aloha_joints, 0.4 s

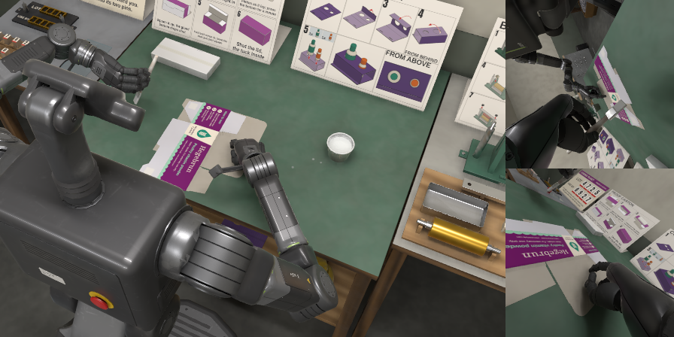R joints 24 26 -44 104 27 -53 16, 466 -45 794, 13 16 -98, 82 54 20, 0, tips 32 78 95, 29 110 121, 5 40 64, -10 38 59, -22 37 54. L joints 47 60 -50 81 135 -68 -163, 511 264 947, 69 -58 -42, 68 73 11, 8, tips 15 -34 125, 21 -58 125, 4 -57 125, -12 -53 121, -28 -54 110. Torso joints 312. Base. Camera -319 -427 1976, 54 24 -81, 42 -91 1
[0.824, 1.053, -0.864, 1.417, 2.360, -1.182, -2.836, 0.09, 0.015, -0.034, 0.125, 0.021, -0.058, 0.125, 0.004, -0.057, 0.125, -0.012, -0.053, 0.121, -0.028, -0.054, 0.110, 0.424, 0.459, -0.765, 1.812, 0.466, -0.922, 0.271, 0.00, 0.032, 0.078, 0.095, 0.029, 0.110, 0.121, 0.005, 0.040, 0.064, -0.010, 0.038, 0.059, -0.022, 0.037, 0.054, 0.312, 0.000, 0.000, 0.000]

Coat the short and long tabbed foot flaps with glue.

[0.814, 1.028, -0.818, 1.337, 2.379, -1.316, -2.780, 0.00, 0.017, -0.047, 0.121, 0.020, -0.051, 0.122, 0.005, -0.051, 0.122, -0.012, -0.054, 0.122, -0.028, -0.055, 0.109, 0.426, 0.458, -0.768, 1.807, 0.469, -0.930, 0.269, 0.00, 0.033, 0.078, 0.095, 0.029, 0.103, 0.124, 0.005, 0.040, 0.064, -0.010, 0.038, 0.059, -0.022, 0.037, 0.054, 0.311, 0.000, 0.000, 0.000]
